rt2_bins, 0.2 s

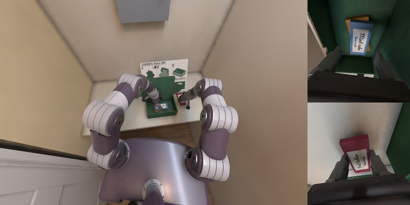R 582 -195 886, 39 12 -92, -29 96 0, 51. L 490 1 948, 11 -35 -93, 98 17 5, 82. Base. Camera 15 6 1691, 54 5 -84, 10 -100 0

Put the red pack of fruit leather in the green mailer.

0 116 118 151 113 129 149 147 120 144 146 156 113 92 32 128 128 128
